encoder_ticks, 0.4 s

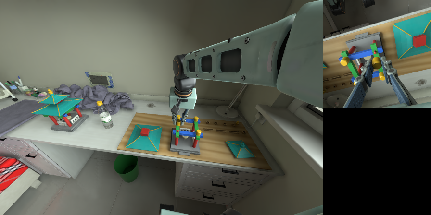R joints -32 -7 -9 115 -6 62 25, 397 124 225, 20 0 -98, -1 100 0, 23. Torso joints 218. Base. Camera 6 148 589, 79 12 -59, 15 -99 0
1689,1969,1948,3353,1975,2748,2331,23,218,0,0,2048

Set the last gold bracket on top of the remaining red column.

1690,1969,1947,3360,1974,2743,2330,0,218,0,0,2048
